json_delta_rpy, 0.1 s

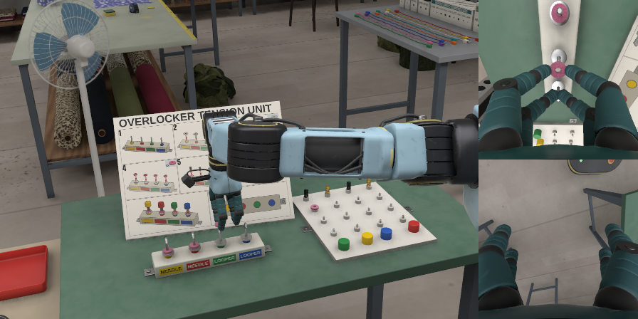R 360 -307 279, 0 0 -100, 0 100 0, 112, tips 19 -66 131, 19 66 131, -19 66 131, -19 -66 131. L 318 584 100, 0 0 -100, 96 29 0, 15, tips 19 15 131, 19 -16 131, -19 -6 130, -19 6 130. Base. Camera -801 492 770, 90 5 -42, 3 -100 -5

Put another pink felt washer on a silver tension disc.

{"left": {"position": {"x": -0.2, "y": -0.6, "z": -2.6}, "grip": 0.00}}
